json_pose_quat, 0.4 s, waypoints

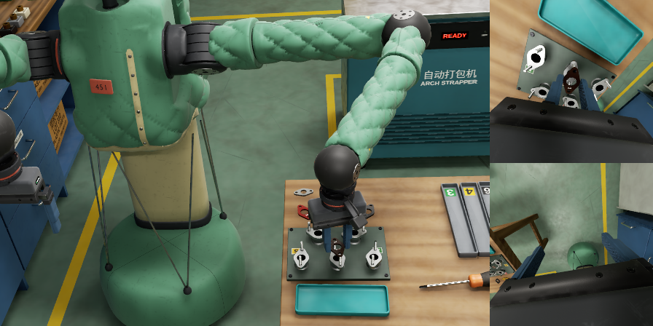R 836 7 1087, 0 0 -100, 0 -100 0, 110. L 676 582 872, 0 0 -100, 25 -97 0, 31. Camera 1693 545 1889, -78 -11 -61, -7 99 -9
{"right": {"position": [0.836, 0.007, 1.087], "rotation": [0.001, 1.000, 0.000, -0.001], "gripper": 0.110}, "left": {"position": [0.676, 0.582, 0.872], "rotation": [0.000, 0.992, 0.123, -0.001], "gripper": 0.031}}

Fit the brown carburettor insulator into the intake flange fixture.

{"right": {"position": [0.835, 0.007, 1.087]}, "left": {"position": [0.676, 0.583, 0.867], "rotation": [0.001, 0.992, 0.125, -0.001], "gripper": 0.000}}
